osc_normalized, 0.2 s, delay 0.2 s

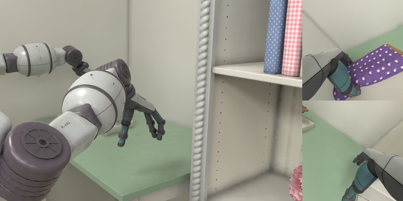R 827 -160 120, 0 0 -100, 100 1 0, 119, tips 21 -14 152, 30 130 154, 5 130 154. L 988 468 116, 0 -1 -100, -97 -26 1, 85, tips 21 -6 153, 30 -111 154, 6 -112 154. Base. Camera 199 -1045 496, 59 78 -22, 80 -60 2

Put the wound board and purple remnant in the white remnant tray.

[0.000, 0.000, 0.000, 0.000, 0.000, 0.000, -1.00, 0.000, 0.000, 0.000, 0.000, 0.000, 0.000, 0.000, 0.000, 0.000, 0.000, 0.000, 0.000, 0.000, 0.000, 0.000, -0.18, 0.000, 0.000, 0.000, 0.000, 0.000, 0.000, 0.000, 0.000, 0.000, 0.000, 0.000, 0.000]
